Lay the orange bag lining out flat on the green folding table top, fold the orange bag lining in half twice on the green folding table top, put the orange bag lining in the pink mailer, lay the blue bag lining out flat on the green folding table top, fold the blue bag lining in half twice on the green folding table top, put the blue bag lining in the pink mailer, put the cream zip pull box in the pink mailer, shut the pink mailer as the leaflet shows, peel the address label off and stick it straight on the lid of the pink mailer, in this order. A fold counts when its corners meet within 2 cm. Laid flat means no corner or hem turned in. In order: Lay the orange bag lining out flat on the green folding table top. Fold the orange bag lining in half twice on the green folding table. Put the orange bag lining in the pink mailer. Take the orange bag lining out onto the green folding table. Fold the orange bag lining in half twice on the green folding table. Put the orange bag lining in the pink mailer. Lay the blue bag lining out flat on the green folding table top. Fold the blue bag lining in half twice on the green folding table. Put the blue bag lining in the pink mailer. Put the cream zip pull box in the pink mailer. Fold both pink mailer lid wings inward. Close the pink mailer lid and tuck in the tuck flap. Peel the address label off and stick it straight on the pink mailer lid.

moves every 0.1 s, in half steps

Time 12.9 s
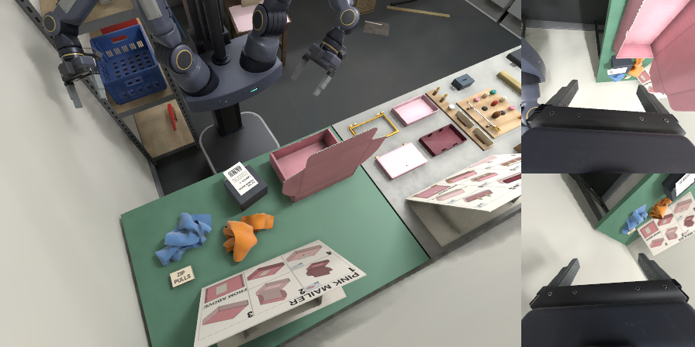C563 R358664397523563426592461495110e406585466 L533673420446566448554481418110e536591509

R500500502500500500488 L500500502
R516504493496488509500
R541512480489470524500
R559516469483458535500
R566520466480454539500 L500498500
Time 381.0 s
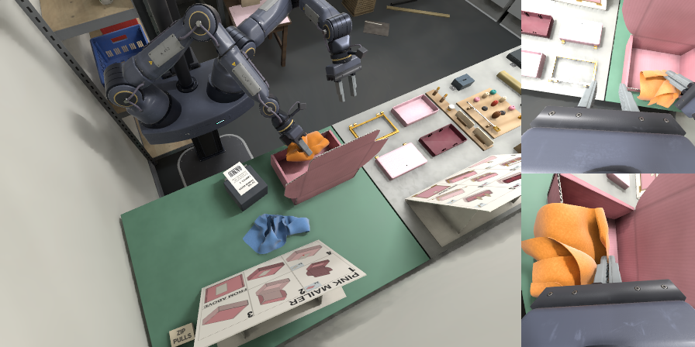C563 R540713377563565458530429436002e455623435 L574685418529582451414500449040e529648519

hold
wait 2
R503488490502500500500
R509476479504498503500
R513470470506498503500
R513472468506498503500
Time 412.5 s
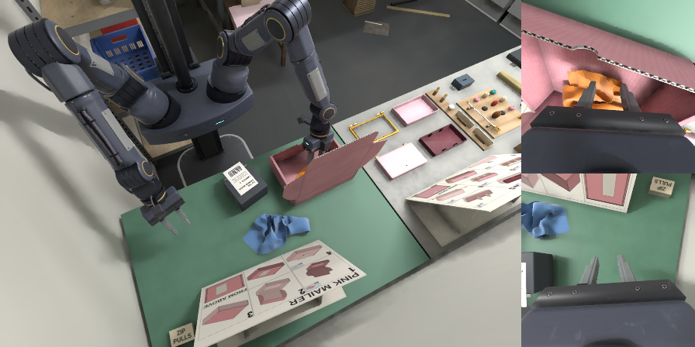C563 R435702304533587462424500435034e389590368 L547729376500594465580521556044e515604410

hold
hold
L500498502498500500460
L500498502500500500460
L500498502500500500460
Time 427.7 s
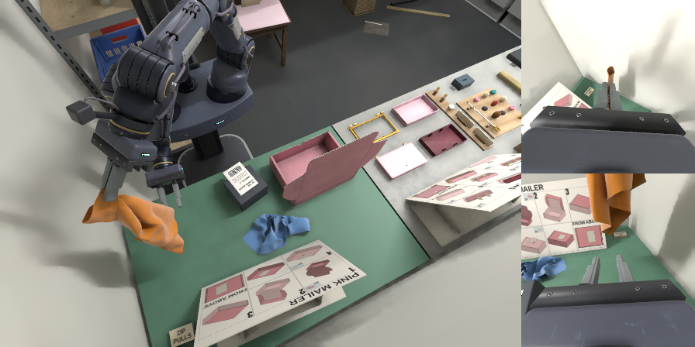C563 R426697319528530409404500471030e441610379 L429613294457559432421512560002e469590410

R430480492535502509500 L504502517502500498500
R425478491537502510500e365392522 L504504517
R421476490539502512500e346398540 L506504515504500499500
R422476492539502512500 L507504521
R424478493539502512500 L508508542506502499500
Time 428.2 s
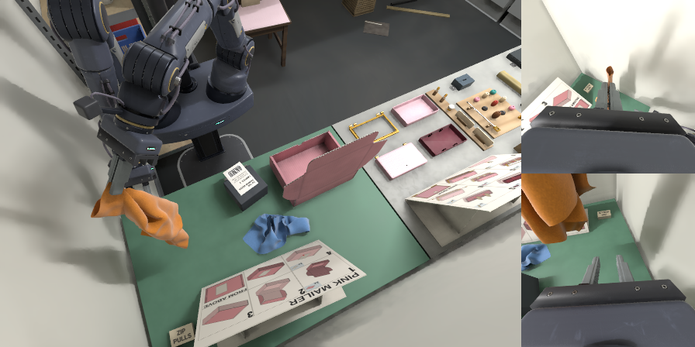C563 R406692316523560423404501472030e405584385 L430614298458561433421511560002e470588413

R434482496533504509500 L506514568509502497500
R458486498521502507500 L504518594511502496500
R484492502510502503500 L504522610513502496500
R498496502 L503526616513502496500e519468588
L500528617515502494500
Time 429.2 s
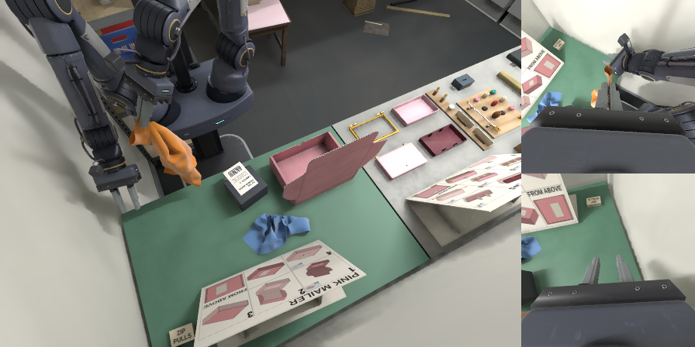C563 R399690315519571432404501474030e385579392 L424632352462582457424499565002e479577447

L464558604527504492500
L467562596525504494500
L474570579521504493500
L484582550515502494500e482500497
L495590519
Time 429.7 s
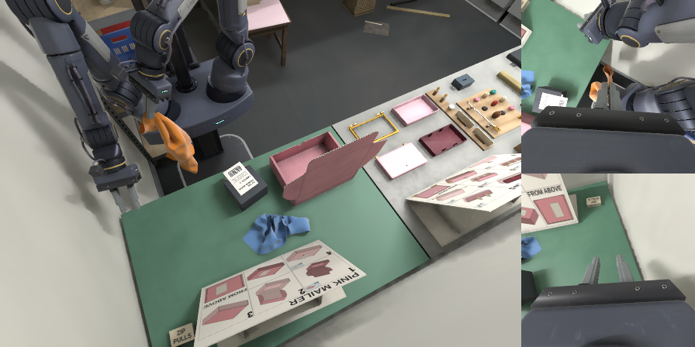C563 R399690315519571432404501474030e385579392 L418651370466590473425491566002e478577451

L502594498500500498500
L508594489496500497500
L513590478494500497500
L519584468492498499500
L525574453490498500500
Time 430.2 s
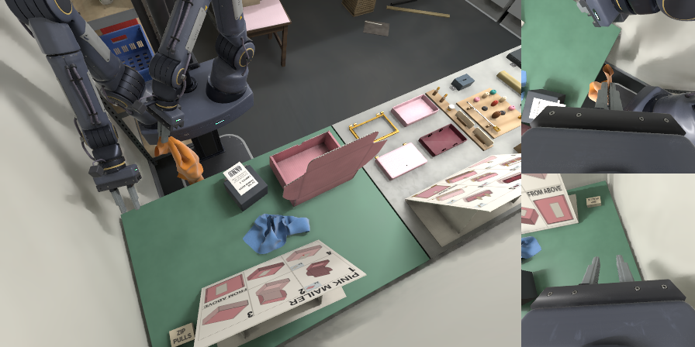C563 R399690315519571432404501474030e385579392 L421674365468590469425495565002e472578441

L529566442486498500500
L532558434484498500500
L534556432484498500500
L537552429486498500500
L537546427486498500500
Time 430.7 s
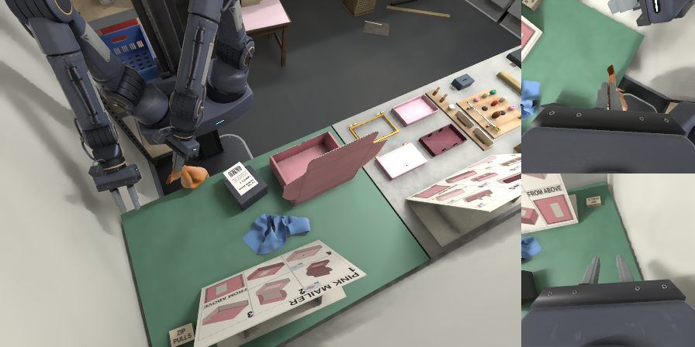C563 R399690315519571432404501474030e385579392 L429690346469585458423503564002e472583423

L534536432488498500500
L531526440490498500500
L531518444492498501500
L529512444492498501500
L529510440492500501500
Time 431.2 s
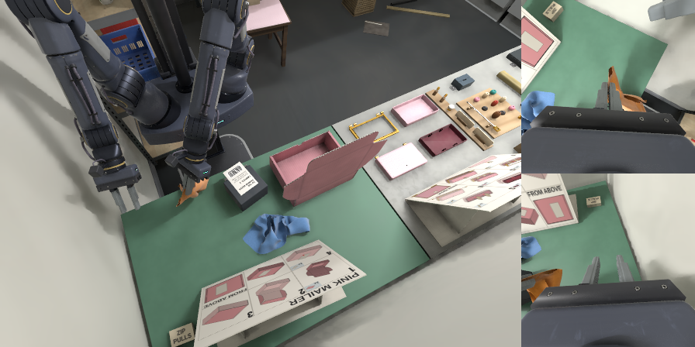C563 R399690315519571432404501474030e385579392 L437696330469581451422508563002e478591409

L529508442494500499500
L531508442494498499500
L529508442494498501500
L531508442494500501500
L531508444494500501500
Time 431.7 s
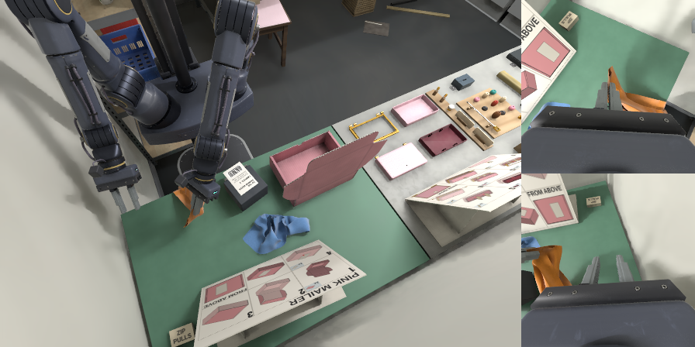C563 R399690315519571432404501474030e385579392 L445699314469579447422511562002e484599400

L529508444492498501500
L526508447
L517504468496500499500
L507500491
L500496502
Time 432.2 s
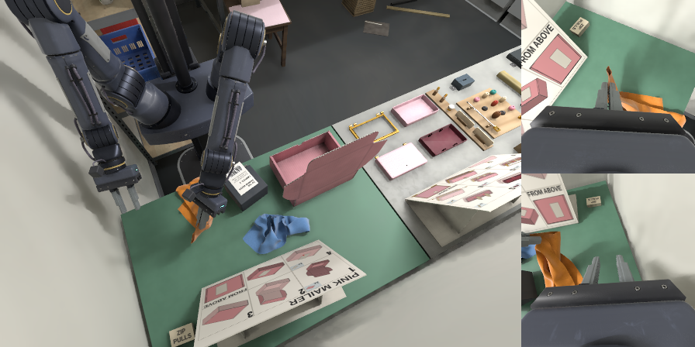C563 R399690315519571432404501474030e385579392 L450700305469577444422513561002e488605395

hold
L500498502
hold
hold
hold
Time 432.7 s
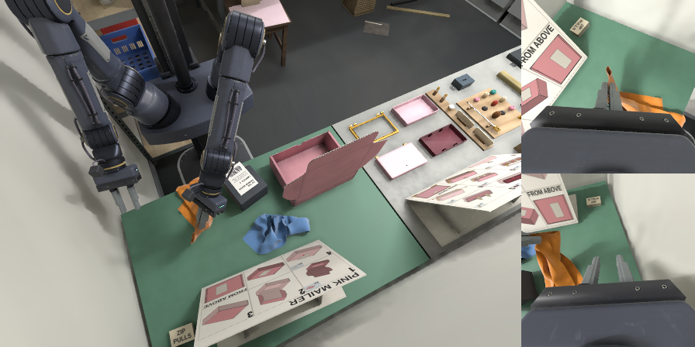C563 R399690315519571432404501474030e385579392 L450700305469577444422513561002e487605395

hold
hold
hold
hold
L506508487500500498500
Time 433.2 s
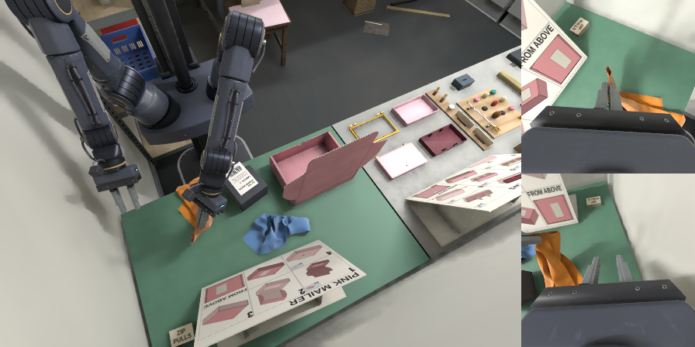C563 R399690315519571432404501474030e385579392 L450700305469577444422513561002e487605395

L513518470501498494500
L516524460503498492500e470528471
L514524462503498490500
L514526464503498490500
L516532464503498492500
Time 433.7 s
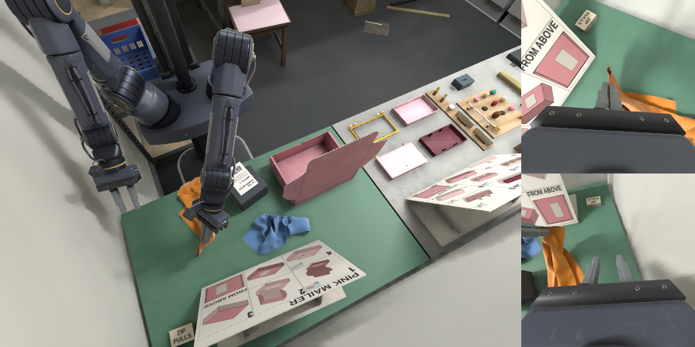C563 R399690315519571432404501474030e385579392 L453707295476581447422516560002e481612388

L513536468505498493500
L512540472505498493500
L508540475505498491500
L510542477505498491500
L507542479505498493500
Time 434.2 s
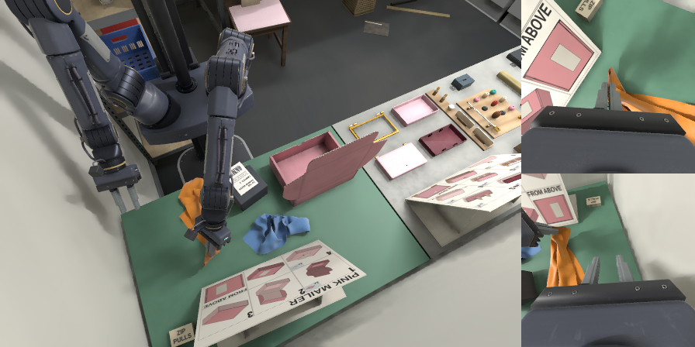C563 R399690315519571432404501474030e385579392 L456718287482585451422518560002e475623381

L507538481505500495500
L506522489503500496500
hold
hold
hold
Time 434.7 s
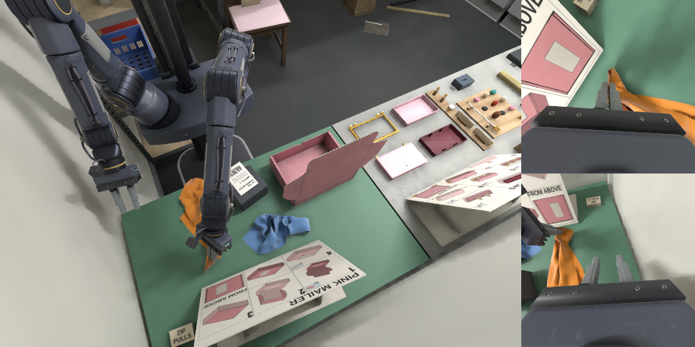C563 R399690315519571432404501474030e385579392 L457723285484587453422519560002e473629378

hold
hold
L502498502
L504498503
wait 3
L503502496
L505504491500500500523
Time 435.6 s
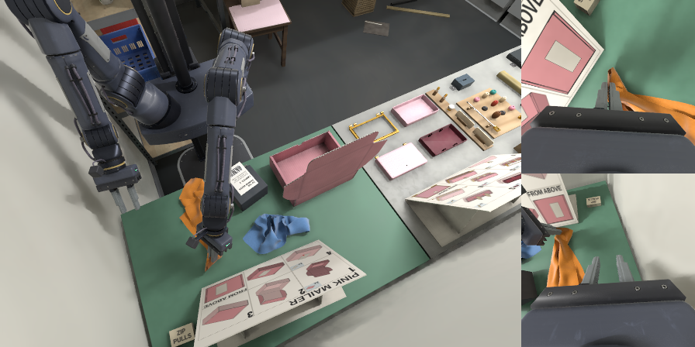C563 R399690315519571432404501474030e385579392 L457723284484587452422519560002e474630378

L505504493
hold
hold
hold
hold
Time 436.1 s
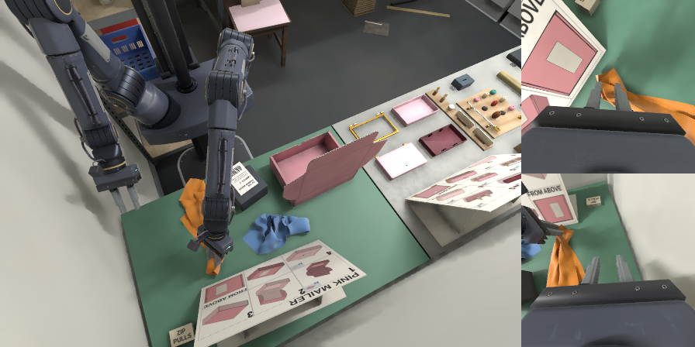C563 R399690315519571432404501474030e385579392 L458724283484587453422519560025e474631378

hold
hold
L501494504
L503472509
L504446517500498500540
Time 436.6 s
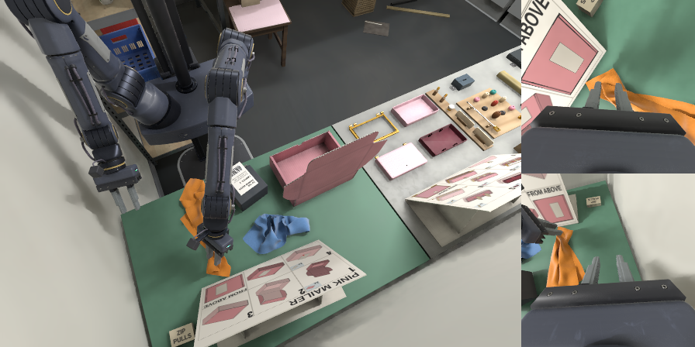C563 R399690315519571432404501474030e385579392 L458720284484587453422519560025e474629378

L504424529502492502540
L500424542503482507540
L489444557506462515538
L479476572509444524500
L474494577510436526500
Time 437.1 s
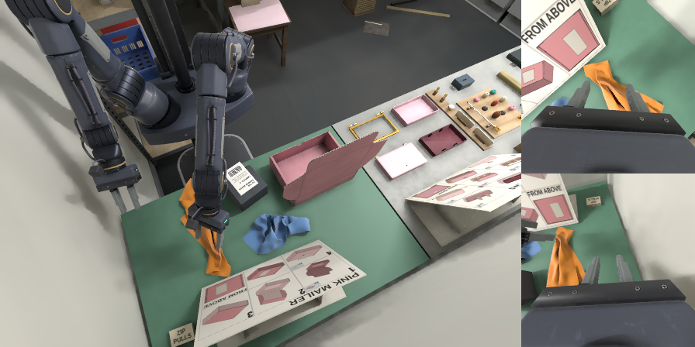C563 R399690315519571432403501474030e385579392 L455707297488587452406505534066e469612388

L475498575510434526500
L473498573510434526500
L473500575510434528500
L473498575510434528500
L475500575510434526500
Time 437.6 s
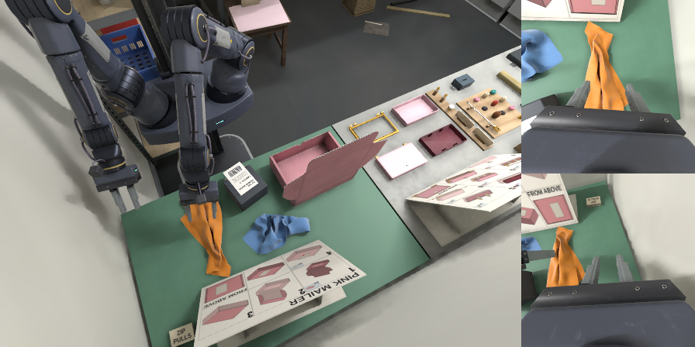C563 R399690315519571432404501474030e385579392 L448707316494589455405481475066e453602399

L472498577510434526500e428484550
L472500577510434526500
L471502574508434528500
L471506570506436527500
L471510569502436527500
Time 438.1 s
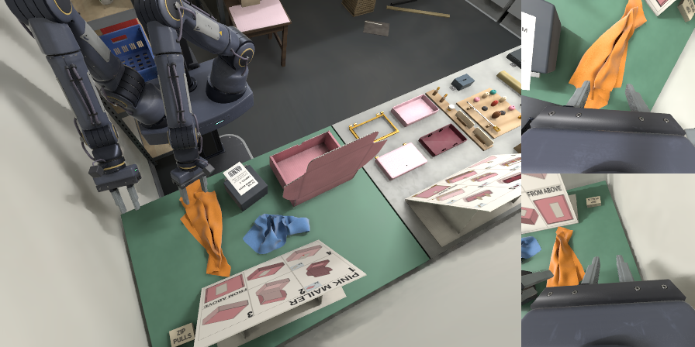C563 R399690315519571432404501474030e385579392 L440708335498591459442466426066e437599412

L470516566500434526500
L468524562494434525500
L469530556490434523500
L470534554487434522500
L470536554485436522500
